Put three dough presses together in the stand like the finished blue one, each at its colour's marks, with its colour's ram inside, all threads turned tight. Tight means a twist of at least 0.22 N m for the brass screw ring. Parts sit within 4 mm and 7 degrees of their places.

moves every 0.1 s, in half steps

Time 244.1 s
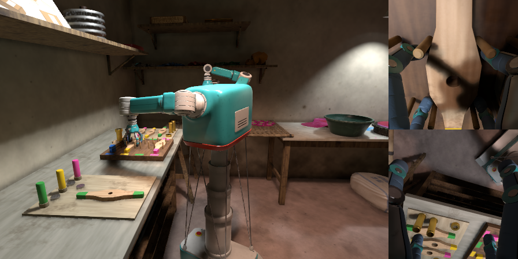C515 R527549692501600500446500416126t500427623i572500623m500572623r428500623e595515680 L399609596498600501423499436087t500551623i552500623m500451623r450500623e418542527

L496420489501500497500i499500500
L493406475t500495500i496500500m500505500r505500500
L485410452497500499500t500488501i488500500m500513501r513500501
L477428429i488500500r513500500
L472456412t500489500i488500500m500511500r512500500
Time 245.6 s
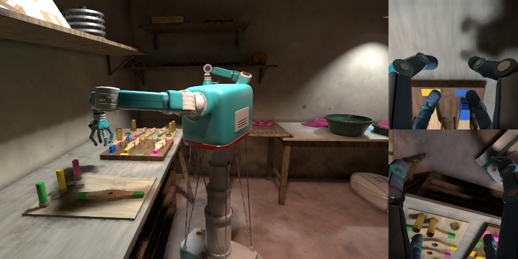C515 R527549691501600500446500416126t500427623i572500623m500572623r428500623e595515680 L377589527500600500423500436053t500533623i534500623m500467623r467500623e415525468

L467502399
L466502397
L466502397500500500500
L469502399e524488460
L469502399
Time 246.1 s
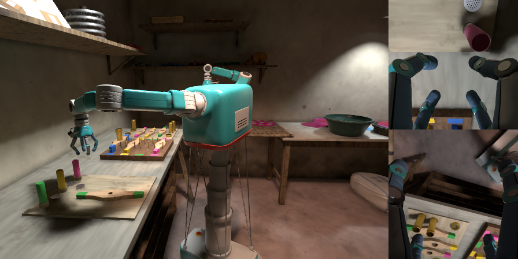C515 R527549691501600500446500416126t500427623i572500623m500572623r428500623e595515680 L368590498500600500423500436054t500534623i534500623m500467623r466500623e422523453

L467502399
L467504399
L466502397
L469502400
L475500417
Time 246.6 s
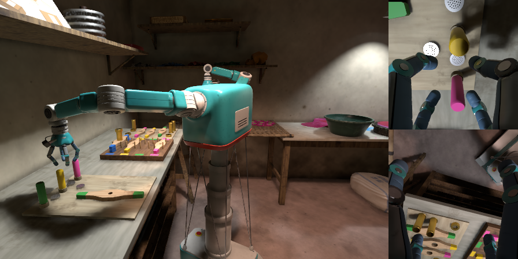C515 R527549691501600500446500416126t500427623i572500623m500572623r428500623e595515680 L359591471500600500423500436054t500534623i534500623m500467623r466500623e426524447

L481500441
L489498470
hold
L502498499
hold
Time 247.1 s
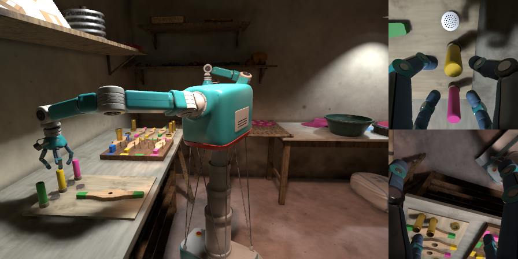C515 R527549691501600500446500416126t500427623i572500623m500572623r428500623e595515680 L357592465500600500423500436054t500534623i534500623m500467623r466500623e426525447

hold
hold
L500516500t500498500i497500500m500503500r503500500
L500536500t500491498i487500497m500513497r513500497
L500542500t500497499i497500499m500504499r503500499
L500536500t500490497i487500496m500514496r513500496
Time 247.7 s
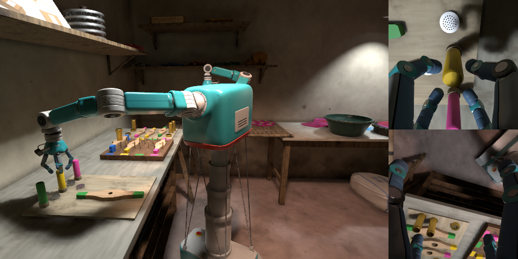C515 R527549691501600500446500416126t500427623i572500623m500572623r428500623e595515680 L357598465500600500423500436041t500528622i526500622m500474622r474500622e425527448

L502522499t500502501i503500501m500496501r497500501
Li504500502m500495502r496500502
hold
hold
Lt500496500i496500500m500504500r503500500
